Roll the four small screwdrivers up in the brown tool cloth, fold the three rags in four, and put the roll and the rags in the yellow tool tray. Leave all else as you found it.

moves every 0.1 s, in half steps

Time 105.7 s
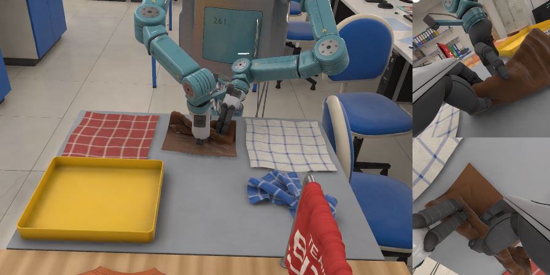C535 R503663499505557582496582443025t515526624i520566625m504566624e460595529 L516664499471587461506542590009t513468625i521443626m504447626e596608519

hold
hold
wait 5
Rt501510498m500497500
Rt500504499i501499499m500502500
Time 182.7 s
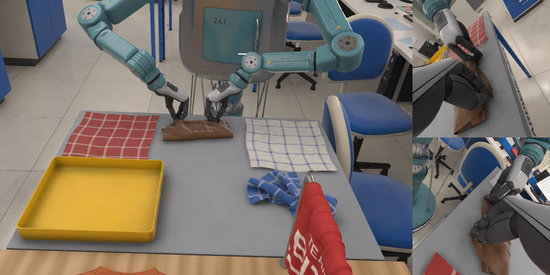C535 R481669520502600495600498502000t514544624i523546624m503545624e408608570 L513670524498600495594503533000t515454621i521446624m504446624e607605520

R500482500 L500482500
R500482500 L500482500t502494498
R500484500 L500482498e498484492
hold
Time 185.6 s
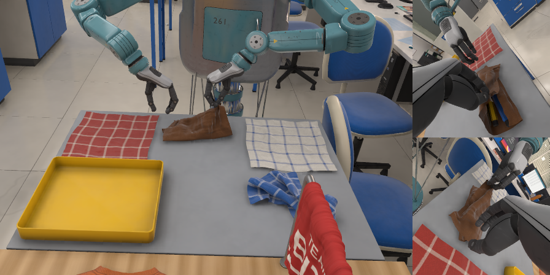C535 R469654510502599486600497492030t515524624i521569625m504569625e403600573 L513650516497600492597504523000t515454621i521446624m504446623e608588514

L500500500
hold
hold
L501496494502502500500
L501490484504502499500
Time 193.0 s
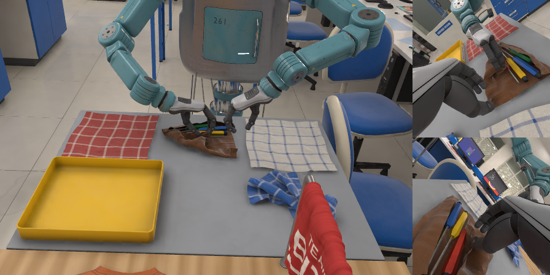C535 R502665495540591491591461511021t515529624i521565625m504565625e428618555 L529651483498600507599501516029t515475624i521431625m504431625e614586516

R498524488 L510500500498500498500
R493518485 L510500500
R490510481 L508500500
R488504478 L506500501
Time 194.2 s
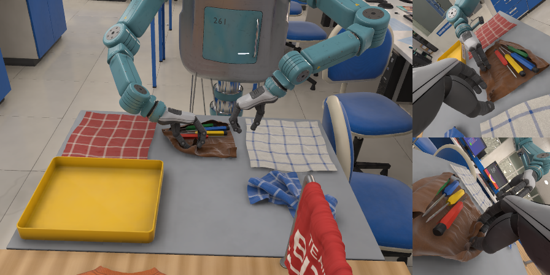C535 R494668483536592483593465510020t515529624i521565625m504565625e433617550 L533651484498600504599501516029t515475624i521431625m504431625e618585518

R492500489494504503500 L502500500
R495502493496502503500
R495502495496502503500 L500500500498500500500
R497500496
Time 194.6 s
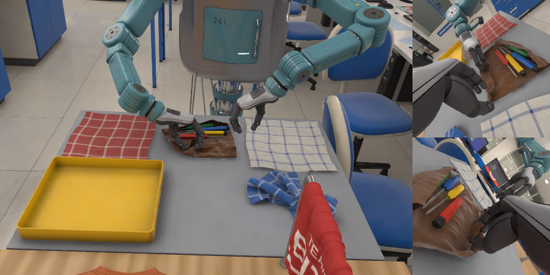C535 R493669481534592480594467509020t515529624i521565625m504565625e433616550 L533651483498600503599502516029t515475624i521431625m504431625e618585518

hold
hold
R497500496
R494500491
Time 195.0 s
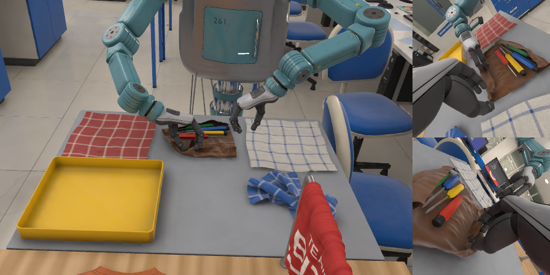C535 R493669481534592480594467509020t515529624i521565625m504565625e433616550 L533651483498600503599502516029t515475624i521431625m504431625e618585518

R491500485
R488502482
R488500478
R485500474
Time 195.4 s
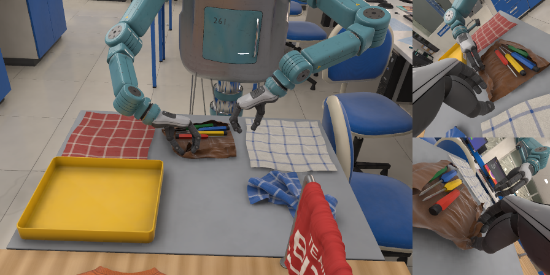C535 R490669477534592480594467509020t515529624i521565625m504565625e436615547 L533651483498600503599502516029t515475624i521431625m504431625e618585518

R487502474
R487502474498502500500
R489502474494502503500
R486502472491504504500
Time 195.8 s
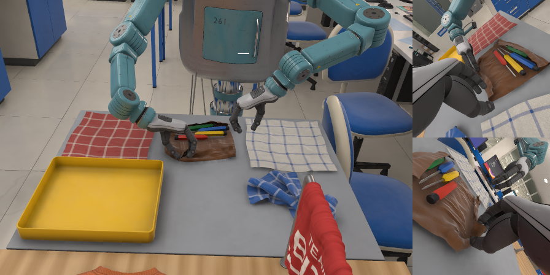C535 R487669471533592477594468509020t515530624i521565625m504565625e441613543 L533651483498600503599502516029t515475624i521431625m504431625e618585518

R488502472489506504500t499498501
R489500476489504504500
R492496481492502502500
R497492486496502501500t500499500
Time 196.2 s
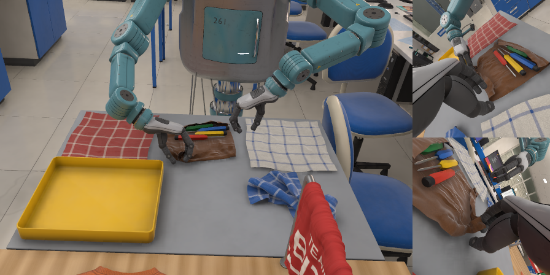C535 R485668466531590471595470509021t515528625i521565625m504565625e442611542 L533651483498600503599502516029t515475624i521431625m504431625e618585518

R498482490
R499472494e483484497
R500470500503502504500e474486503
R501472504505506505500e471492510
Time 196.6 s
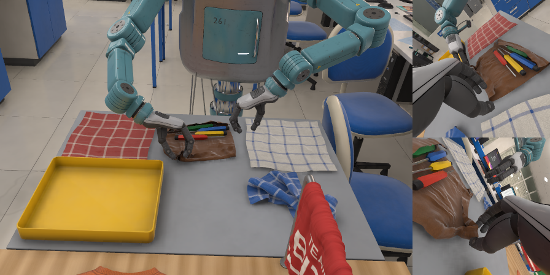C535 R485663465528591471596472507021t515528625i521565625m504565625e439609541 L533651483498600503599502516029t515475624i521431625m504431625e618585518

R503474507505508507500e470492512
R504476509506508509500
R504480511506508509500
R504486511506508509500
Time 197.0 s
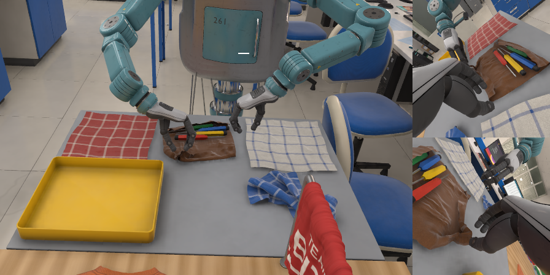C535 R486659467522594473597478501021t515528625i521565625m504565625e433607543 L533651483498600503599502516029t515475624i521431625m504431625e618585518

R504490509505506507500
R503492506503504504500
hold
R500498502500502500500
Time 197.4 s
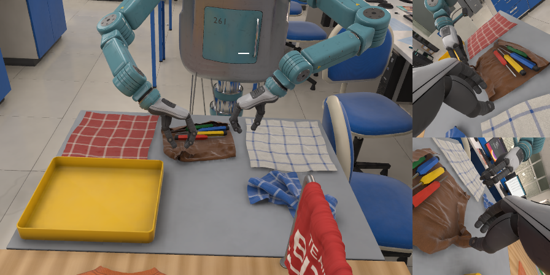C535 R486657468517595474598481497021t515528625i521565625m504565625e431606544 L533651483498600503599502516029t515475624i521431625m504431625e618585518

hold
hold
R503502506500498498500
R509504513501496494500
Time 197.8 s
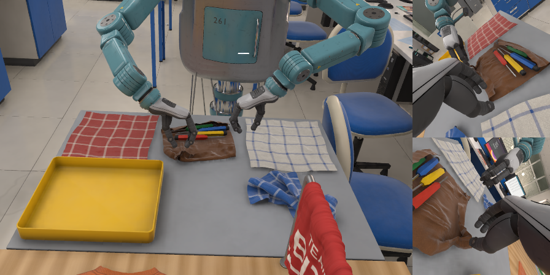C535 R487657469518595474598480497021t515528625i521565625m504565625e430606545 L533651483498600503599502516029t515475624i521431625m504431625e618585518

R512506518500494492500
R512510522498494490500
R513514524498494488500
R515516524500494488500
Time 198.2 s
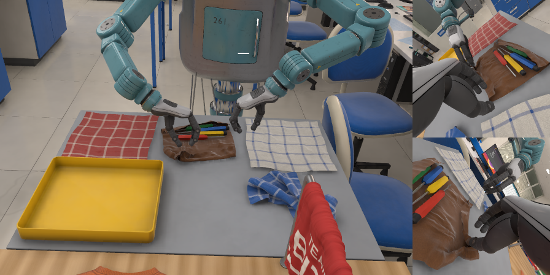C535 R490660474527593474596473501021t515528625i521565625m504565625e429610548 L533651483498600503599502516029t515475624i521431625m504431625e618585518

R512518520500496492500
R509522517499498494500
R506526511500498498500
R503530507
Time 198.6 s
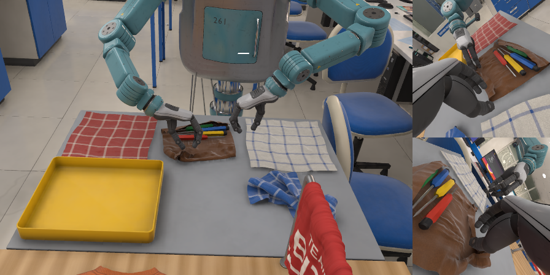C535 R492664477530592475595469503021t515528625i521565625m504565625e430614550 L533651483498600503599502516029t515475624i521431625m504431625e618585518

R501528504
R498524500
R492512491
R484504483
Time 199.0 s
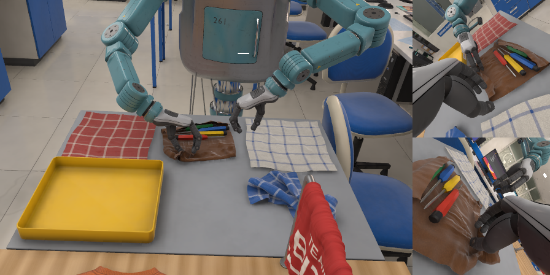C535 R491669476530592475595470503021t515528625i521565625m504565625e432615550 L533651483498600503599502516029t515475624i521431625m504431625e618585518

R475500476
R473500475
R475502474
R474500472
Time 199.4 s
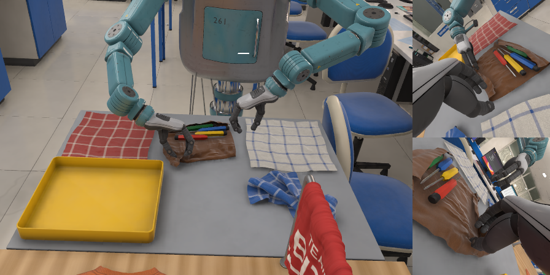C535 R485669471530592475595469503021t515528625i521565625m504565625e436613546 L533651483498600503599502516029t515475624i521431625m504431625e618585518

R474500472
R474500472
R477502476
R482498481
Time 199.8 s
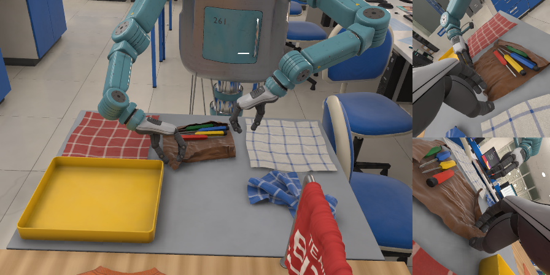C535 R480669465531592475595469503021t515529624i521565625m504565625e443609540 L533651483498600503599502516029t515475624i521431625m504431625e618585518

R486492490
R487484496
R487474498
R490468500500502500500
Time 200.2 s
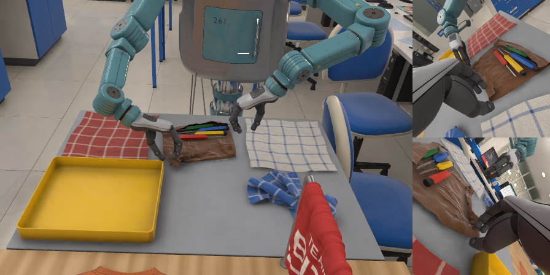C535 R478665465530592475595470503021t515529624i521565625m504565625e443607539 L533651483498600503599502516029t515475624i521431625m504431625e618585518

R490470502502506500500
R489472506504510501500e451498522
R490474510507516503500
R490474514509520502500
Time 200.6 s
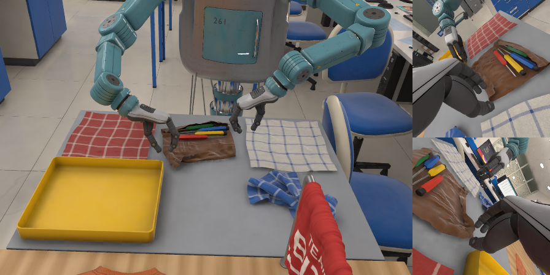C535 R475659466526593476596471493021t515529624i521565625m504565625e432607544 L533651483498600503599502516029t515475624i521431625m504431625e618585518

R491476516509522504500
R491480518509524504500
R493484518509522502500
R494486513509520502500
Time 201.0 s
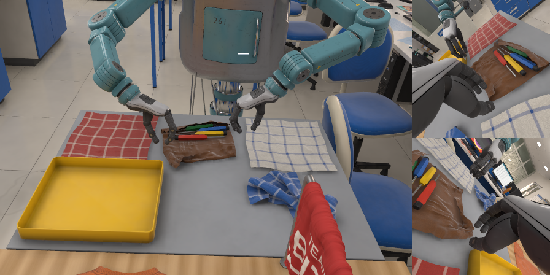C535 R473654470520596478594475476021t515529624i521565625m504565625e422606550 L533651483498600503599502516029t515475624i521431625m504431625e618585518

R496488509507516503500
R497492507504510501500
R499498504502506500500
R500500500500502500500
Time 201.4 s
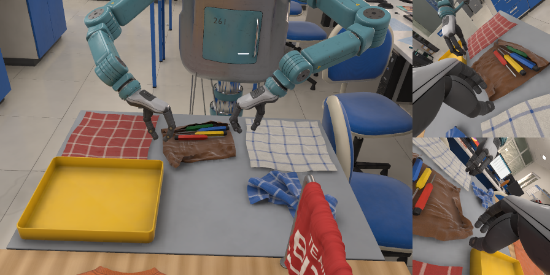C535 R472653471517596479592477468021t515529624i521565625m504565625e419604553 L533651483498600503599502516029t515475624i521431625m504431625e618585518

R500500500
hold
Rt500498500i500503500m500503500 L498500502t500503500i500497500m500497500
R496500503502502500500t500495500i500506500m500506500 L493504503496500499500t500509500i500492500m500491500
R495498507502506500500i500505500 L487508505492500500500t500514500i500487500m500486500e493490495
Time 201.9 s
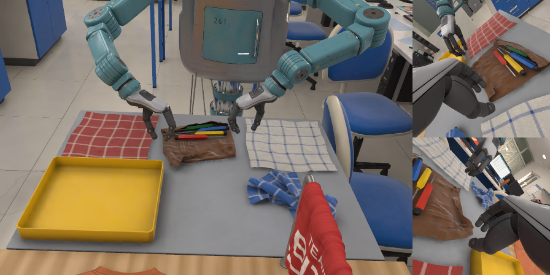C535 R472653471517596480592477467028t515526624i521569625m504569625e419604553 L532652484498600501599502516040t515480624i521426625m504425625e618585518

R492498510502508500500 L479512506489500498500t500513500i500487500m500487500
R490498512504510499500 L473516509485500499500
R490498512506512501500 L467520510484500499500
R488498512504514501500 L465522511484500499500
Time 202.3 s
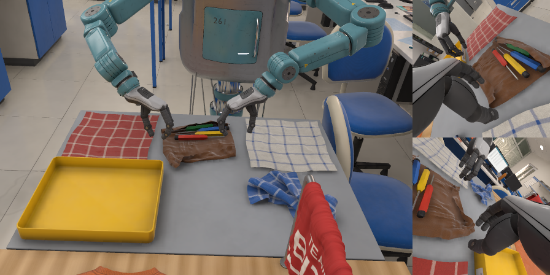C535 R470653474515597481589478459032t515524624i521570625m504570625e416603556 L526655485499600490599502516061t515491624i521415625m504415625e615584516

R490498512504516499500 L465522511485500499500
R489500514506516499500 L463522511485500499500
R490500512506514501500 L459522508485500499500
R492500510504514501500 L458522506487500498500
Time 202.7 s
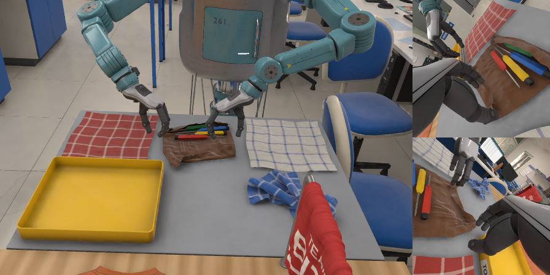C535 R468652477513598483584480449032t515524624i521570625m504570625e412602559 L518660487500598480599503516061t515491624i521415625m504415625e609588515

R491500508504514501500e487484507 L460522506490500500500
R491498508506516501500 L465526507490500500500
R492498510506518501500 L476532505
R490502512507520503500 L490536500
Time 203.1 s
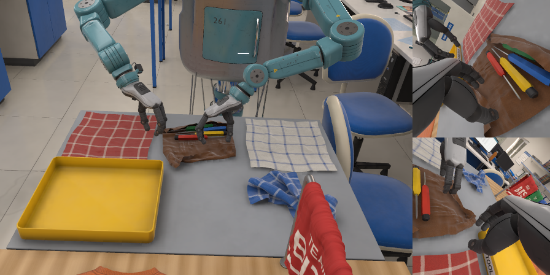C535 R466652479510598486577483438032t515524624i521570625m504570625e409599561 L512666487501597475599503516061t515491624i521415625m504415625e602595515

R492500512506522501500 L499528494498500500500
R496498511508524500500 L504518487
R500500510508522500500 L505510471
R500500510506522501500 L508504456
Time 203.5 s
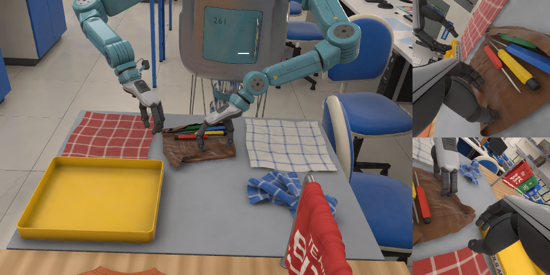C535 R465652481507599490565488425032t515524624i521570625m504570625e407597563 L512670483501597474599503516061t515491624i521415625m504415625e601597515

R500502512506522501500 L509500449e484474489
R503500516506522501500 L509500453
R507500517506520501500 L509498453
R510500519504520499500 L511500451
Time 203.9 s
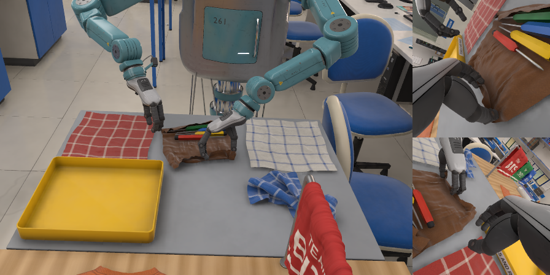C535 R466652485505600493553491415032t515524624i521570625m504571625e406598565 L514670473501597474599503516061t515491624i521415625m504415625e597592513

R512502518504520501500 L509500451
R514502520504520501500 L508498456
R518500517504520501500 L509500462
R519502517504520501500 L508498468
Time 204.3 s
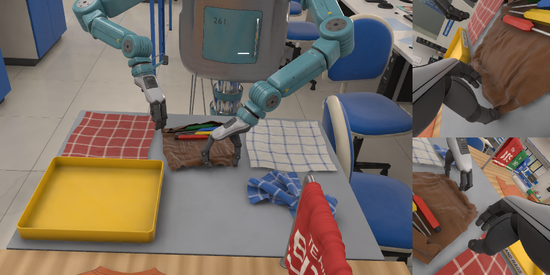C535 R469653489504600495539494408032t515524624i521570625m504571625e406600566 L516670464501597474599503516061t515491624i521415625m504415625e594592513

R523504516506518501500 L505486475
R527504513505518503500 L505472483
R529506511505518503500 L508464490
R532506510502514502500 L511464496502498500500
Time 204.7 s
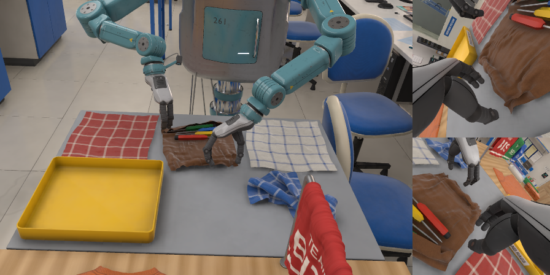C535 R474654491502600498527498404032t515524624i521570625m504571625e410603563 L518664460501597474599504516061t515491624i521415625m504415625e595590512

R532506508502512502500 L516468499
R530508508502512502500 L519472504504498501500e524476499
R532508508502510502500 L528472507507496503500
R532508508500508502500 L534474510507494503500
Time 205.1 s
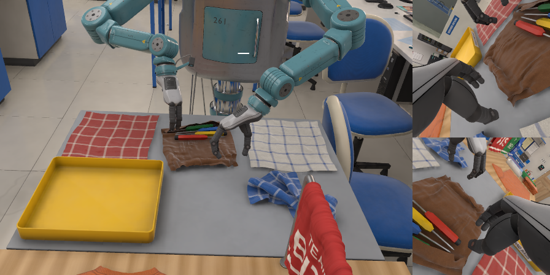C535 R481655493501600500519499402032t515524624i521570625m504571625e415607560 L523658461500597478598504518061t515491624i521415625m504415625e600585512

R532508506500508502500 L537480511507494503500
R529508505500506502500 L537484513509496504500
R525508503500504500500 L533486514509496504500
R521506504e512504488 L529490513507496503500
